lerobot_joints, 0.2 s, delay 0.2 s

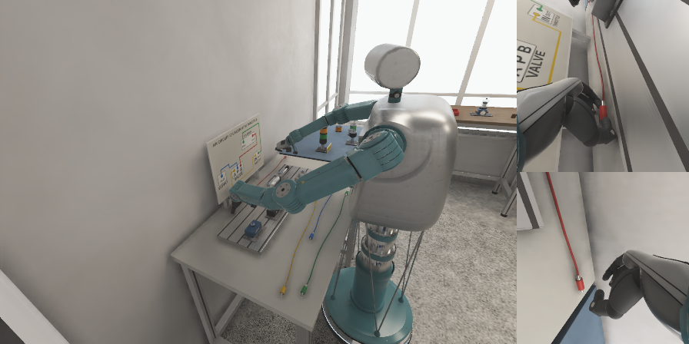R joints 75 35 -99 62 24 -51 40, 651 -388 900, 12 -63 -77, 98 18 0, 13, tips 17 27 106, 18 66 108, 6 44 75. L joints 58 24 -61 46 78 -35 -67, 656 214 848, 38 19 -90, -43 90 0, 11, tips 17 -28 106, 18 -64 107, 6 -44 70. Torso joints 372. Base. Camera 14 938 1589, 47 -73 -49, -86 -50 -9
{"right_j1.pos": 75.1, "right_j2.pos": 35.4, "right_j3.pos": -99.1, "right_j4.pos": 62.1, "right_j5.pos": 24.0, "right_j6.pos": -50.9, "right_j7.pos": 39.7, "right_grip.pos": 13, "right_thumb_x.pos": 17.1, "right_thumb_y.pos": 27.2, "right_thumb_z.pos": 106.0, "right_index_x.pos": 17.6, "right_index_y.pos": 66.5, "right_index_z.pos": 107.8, "right_middle_x.pos": 6.1, "right_middle_y.pos": 43.6, "right_middle_z.pos": 74.6, "left_j1.pos": 58.2, "left_j2.pos": 23.6, "left_j3.pos": -60.6, "left_j4.pos": 46.4, "left_j5.pos": 77.5, "left_j6.pos": -35.4, "left_j7.pos": -67.1, "left_grip.pos": 12, "left_thumb_x.pos": 17.3, "left_thumb_y.pos": -27.6, "left_thumb_z.pos": 106.0, "left_index_x.pos": 17.8, "left_index_y.pos": -64.3, "left_index_z.pos": 107.0, "left_middle_x.pos": 6.4, "left_middle_y.pos": -43.7, "left_middle_z.pos": 69.9, "t1.pos": 371.9, "forward.pos": 0.0, "left.pos": 0.0, "turn_left.pos": 0.0}

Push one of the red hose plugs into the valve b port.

{"right_j1.pos": 75.1, "right_j2.pos": 35.5, "right_j3.pos": -99.1, "right_j4.pos": 62.2, "right_j5.pos": 24.0, "right_j6.pos": -51.0, "right_j7.pos": 39.7, "right_grip.pos": 13, "right_thumb_x.pos": 17.6, "right_thumb_y.pos": 26.9, "right_thumb_z.pos": 106.0, "right_index_x.pos": 17.2, "right_index_y.pos": 66.3, "right_index_z.pos": 107.8, "right_middle_x.pos": 6.1, "right_middle_y.pos": 43.6, "right_middle_z.pos": 74.7, "left_j1.pos": 58.2, "left_j2.pos": 24.6, "left_j3.pos": -61.0, "left_j4.pos": 48.7, "left_j5.pos": 76.3, "left_j6.pos": -35.8, "left_j7.pos": -64.8, "left_grip.pos": 0, "left_thumb_x.pos": 17.5, "left_thumb_y.pos": -31.7, "left_thumb_z.pos": 105.0, "left_index_x.pos": 18.9, "left_index_y.pos": -57.7, "left_index_z.pos": 105.1, "left_middle_x.pos": 6.4, "left_middle_y.pos": -43.7, "left_middle_z.pos": 65.5, "t1.pos": 371.8, "forward.pos": 0.0, "left.pos": 0.0, "turn_left.pos": 0.0}
